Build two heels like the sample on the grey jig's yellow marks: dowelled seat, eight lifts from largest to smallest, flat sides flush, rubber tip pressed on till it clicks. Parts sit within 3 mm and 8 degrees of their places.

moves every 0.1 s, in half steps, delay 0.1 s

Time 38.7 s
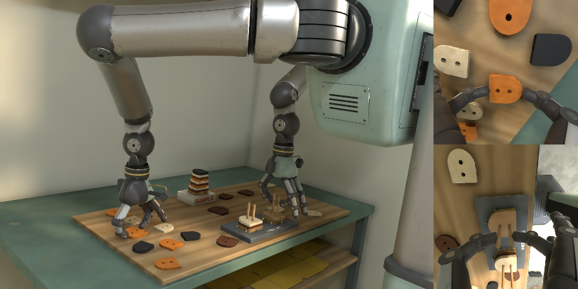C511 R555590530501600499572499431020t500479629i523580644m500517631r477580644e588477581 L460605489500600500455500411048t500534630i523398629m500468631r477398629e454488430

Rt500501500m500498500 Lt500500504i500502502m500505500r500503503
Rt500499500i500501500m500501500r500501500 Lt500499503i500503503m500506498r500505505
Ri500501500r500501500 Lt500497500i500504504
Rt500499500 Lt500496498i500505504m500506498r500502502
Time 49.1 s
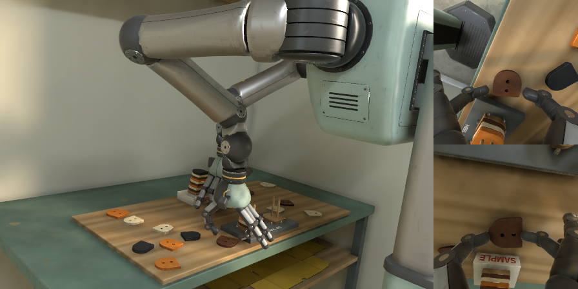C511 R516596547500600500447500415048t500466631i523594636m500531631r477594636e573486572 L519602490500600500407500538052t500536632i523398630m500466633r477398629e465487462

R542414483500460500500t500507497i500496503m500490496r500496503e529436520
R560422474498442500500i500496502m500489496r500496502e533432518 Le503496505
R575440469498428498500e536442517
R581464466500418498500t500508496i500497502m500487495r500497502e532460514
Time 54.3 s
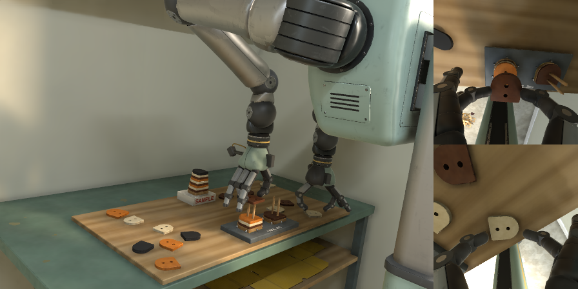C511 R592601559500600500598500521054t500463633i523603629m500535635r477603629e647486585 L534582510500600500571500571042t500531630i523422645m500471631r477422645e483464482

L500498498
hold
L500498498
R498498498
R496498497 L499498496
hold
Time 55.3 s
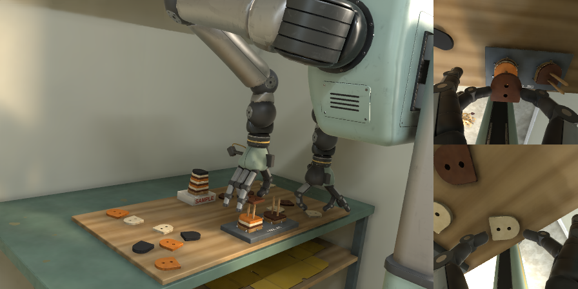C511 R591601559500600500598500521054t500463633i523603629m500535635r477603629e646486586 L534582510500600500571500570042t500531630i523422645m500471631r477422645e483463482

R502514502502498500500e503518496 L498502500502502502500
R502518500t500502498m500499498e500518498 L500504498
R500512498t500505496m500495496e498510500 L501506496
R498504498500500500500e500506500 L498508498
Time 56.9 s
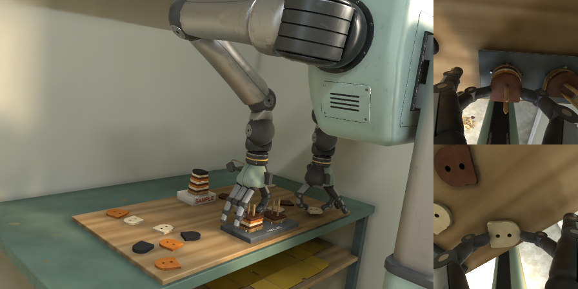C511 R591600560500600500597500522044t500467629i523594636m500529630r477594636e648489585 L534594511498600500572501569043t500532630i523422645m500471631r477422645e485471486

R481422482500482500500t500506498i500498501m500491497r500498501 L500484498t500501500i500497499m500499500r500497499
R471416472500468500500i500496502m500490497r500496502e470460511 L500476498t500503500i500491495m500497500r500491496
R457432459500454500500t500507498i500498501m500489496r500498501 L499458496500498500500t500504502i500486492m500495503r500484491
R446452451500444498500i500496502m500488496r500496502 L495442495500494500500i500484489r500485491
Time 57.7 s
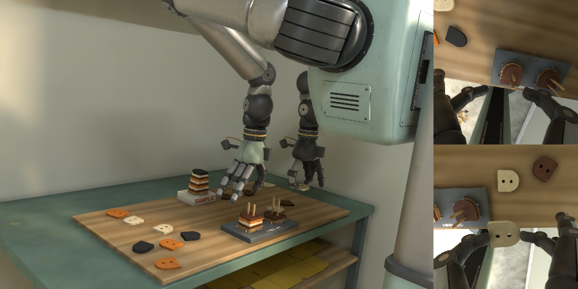C511 R573579544500600500561500579044t500467630i523585641m500529630r477585641e625479589 L529576508498600500559501581053t500536632i523401632m500465634r477400632e481460479

R436498441500430502500t500510496i500497502m500484493r500497502e395494485 L431496453500426500500i500497498r500498498
R438498442500430500500t500511496i500496502r500496502 L426504450498420500500
R436500441500432500500 L422518447498416498500e448516419
R436500441498432502500 L424532447500416498500r500498498e447532413
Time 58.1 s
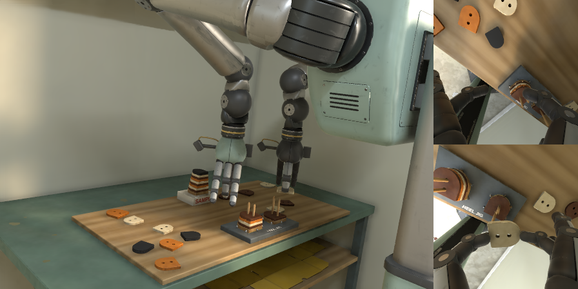C511 R559579532500600501512499599044t500467630i523581644m500529630r477581644e601478586 L514576498499600500505500600053t500536632i523397629m500465634r477399631e468460464

R438498442498432502500i500497501m500483493r500497501 L424550449500418500500r500497497e448566409
R439498444500432502500 L424566449500418500500e455580404
R442502449500436500500 L427570452500422500500e466582408
R448502452500442500500e431488455 L435566456500430500500e479568417
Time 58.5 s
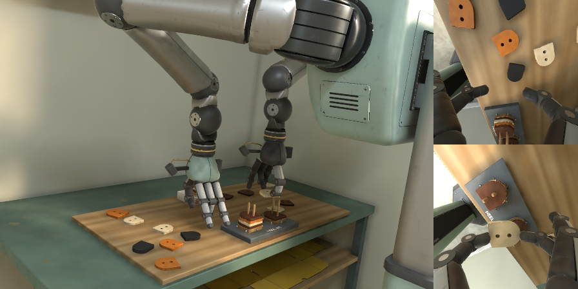C511 R545579520500600500461500592044t500467630i523578645m500529630r477578645e581478577 L497589486500600500445500584053t500536632i523397629m500465634r477400631e457472444

R458504462500452502500e443476457 L448556464500442500500
R469508472500462502500e457480466 L460544472500454500500
R481506482500476502500e475496479 L475526483500470502500
R490502490500486502500 L485514491500484502500e501520484
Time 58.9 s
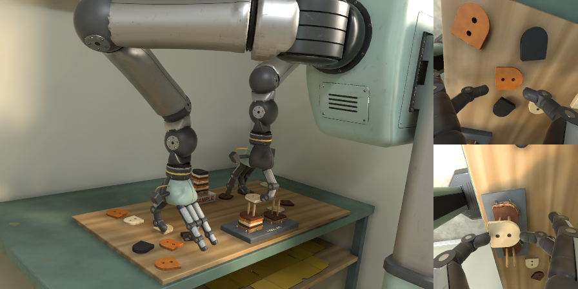C511 R535580512500600500433500574044t500467630i523578645m500529630r477578645e568475568 L485600479500600500416500555053t500536632i523397629m500465634r477400631e454483429

L496506497500492500500
hold
R502498498
hold
hold
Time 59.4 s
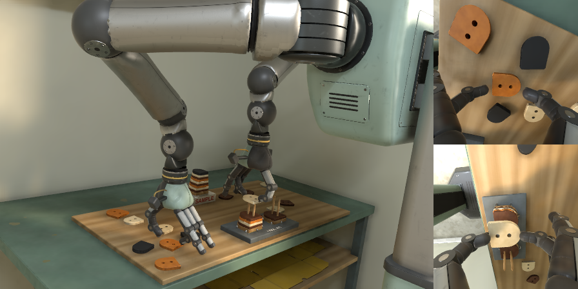C511 R534581511500600500430500571044t500467630i523578645m500529630r477578645e566475567 L484602478500600500413500550053t500536632i523397629m500465634r477400631e454486426

hold
R504500501
R506500501 L504498503
R506498501
L504498501
hold
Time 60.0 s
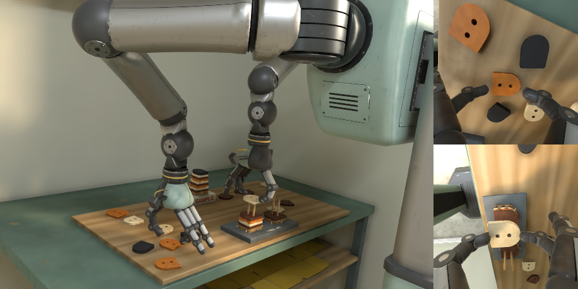C511 R535581511500600500430500571044t500467630i523578645m500529630r477578645e566475567 L484602478500600500413500550053t500536632i523397629m500465634r477400631e454486426

hold
R502500500498496500500 L502502498
R500502500498496502500 L500508498500502500500
R500504502498498502500 L500514498
R500506502498498502500 L502516500t500498498m500502498r500498498
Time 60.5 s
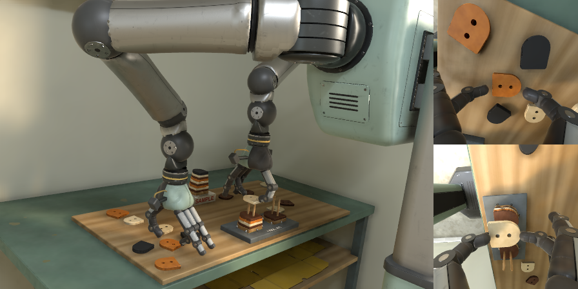C511 R534581511500600499429500570044t500467630i523578645m500529630r477578645e567475567 L484603478500600500414500551053t500536632i523397629m500465634r477400631e454486426

R502508500 L504512501t500495497m500505497
R502510498 Lm500505497
R502510498 Lt500501501m500504498r500497497
R504514499 Lt500500502m500502500
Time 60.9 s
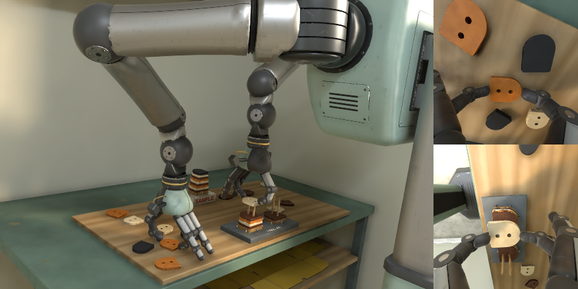C511 R534583511499600498428501569044t500467630i523578645m500529630r477578645e567477568 L484606478500600500414500551047t500533630i523397629m500469631r477401632e454488427

R504522501 Lt500498501i500502502m500504499r500499499
R502530500 L502500500t500496499i500503503m500505498
R502528500 L502500500t500496497i500504503r500501500
R504522501t500508497m500487494 L502496500m500505498
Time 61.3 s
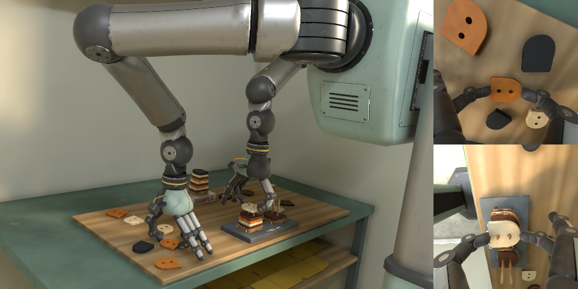C511 R534588511499600498428501569044t500467630i523578645m500529630r477578645e567480567 L484605478500600500414500551045t500533630i523399631m500470631r477402633e454488427

R504510499t500503499m500495498 L502492500i500502502
R502500498t500500501m500501500 L502490498t500495499i500504503m500506499
R502494500 L502484498m500507499r500497497
R502490500 L504474501
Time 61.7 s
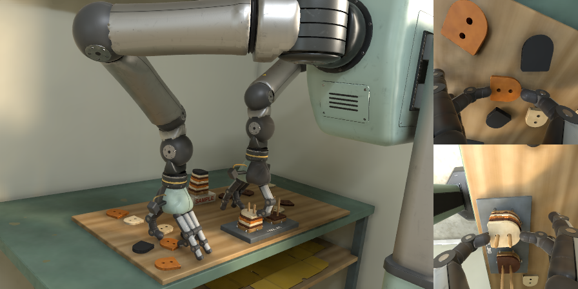C511 R534591511499600498428501569044t500467630i523578645m500529630r477578645e567482567 L484604478500600500414500551043t500532629i523402633m500471630r477406637e454488426

R502484500t500498502i500505498m500502500r500505498 L506456503t500494498i500504502m500509497r500497498
R504476501t500494507i500514492m500507506r500514492 L509438504i500504503m500510497r500497498
R504462503t500496505i500517491r500517491 L519424510500502500500t500493498i500504503m500511496r500498498
R504450509502504500500t500498502i500516490m500505505r500516490 L526418515500504500500e501454516
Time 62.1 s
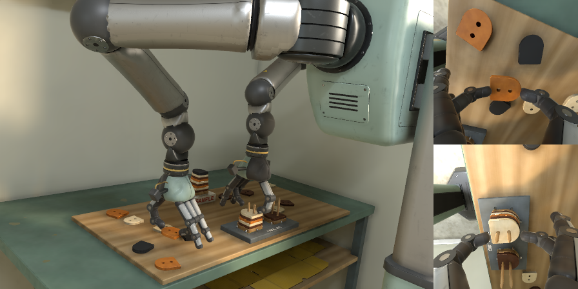C511 R534588511499600498428501569049t500465633i523583643m500532632r477583643e567480567 L485595479500600500414500551043t500532629i523408637m500471631r477406636e454483425

R509456526500510500500i500511491r500511491 L537432521498506500500t500492497i500504502m500513495r500501501
R513472549500516500500t500500499i500505495r500505495 L544452526498506500500t500491497i500503502m500514495r500505503
R522486581500526498500i500504496r500504496 L551474532500508500500i500504502m500515495r500506504
R528496605500534498500t500499499i500505495r500502498 L553490534500508500500t500490496i500504502m500516494r500504503
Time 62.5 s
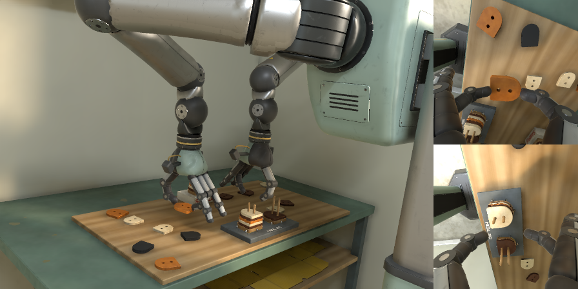C511 R535579517499600499433500574056t500463636i523597634m500537637r477597634e573474572 L492581483500600500416500554043t500531629i523412640m500471631r477406637e454475430

R530500623500540500500 L553498532498508500500i500504502r500505503
R534500634500546500500 L553498532500508500500t500489496i500504502m500517493
R536500637500546498500r500504497 L551498530500508500500i500504502m500518493r500503501e519498562
R534500636502546498500 L551498530500506500500i500504502r500503502
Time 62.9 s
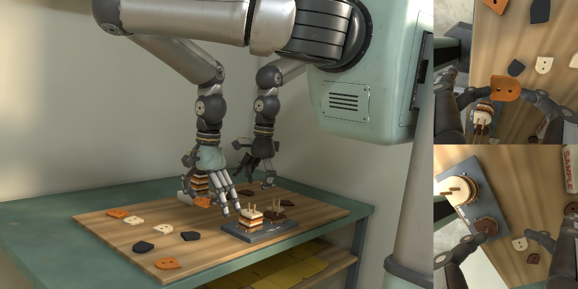C511 R542579544499600499459501591057t500462635i523597634m500537637r477595635e594472583 L503580490500600500419500559043t500531629i523416642m500471631r477414641e457475444

R534498636502548498500r500505496 L551500530500506500500i500504502m500517493r500505502
R534500634502546498500r500504496 L549500529500508500500r500505503
R532504638502546498500r500504496 L549498529500508500500t500490496m500516493
R532510638502546500500e538506505 L551498530502508500500r500503501
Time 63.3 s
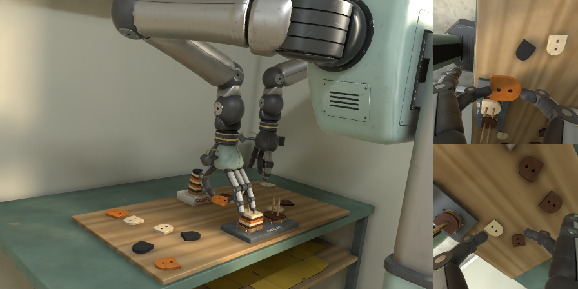C511 R549579574500600499493501600057t500462635i523597634m500537637r477600632e612472588 L514580498500600500423500563043t500531629i523421644m500471631r477418643e462476457

R534528636502546500500r500502498e518518501 L551500532502508500500
R534544634502546498500e500530502 L549500529500508500500
R532558626502544498500e482544501 L546500527500506500500m500516494r500501500
R526560615502538500500e468548498 L540502526500506498500i500501500
